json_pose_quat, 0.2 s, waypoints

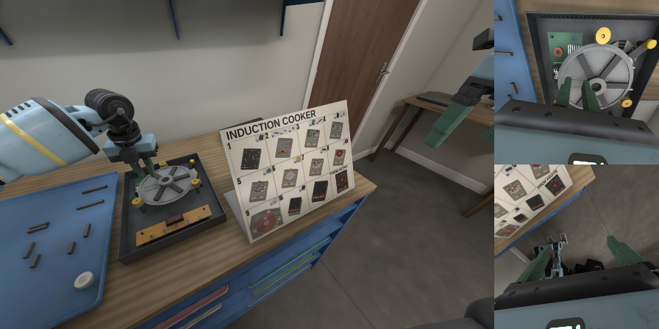R 402 -420 1155, 0 0 -100, 0 -100 0, 110. L 607 247 954, 1 0 -100, 13 -99 0, 21. Base. Camera 203 -11 1306, 75 -10 -65, -13 -99 0
{"right": {"position": [0.402, -0.420, 1.155], "rotation": [0.000, -1.000, 0.000, 0.000], "gripper": 0.110}, "left": {"position": [0.607, 0.247, 0.954], "rotation": [0.001, -0.998, -0.066, -0.004], "gripper": 0.021}, "base": [0.000, 0.000, 0.000]}

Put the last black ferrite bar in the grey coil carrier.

{"left": {"position": [0.585, 0.276, 0.953], "rotation": [0.000, -0.989, -0.145, 0.001]}}
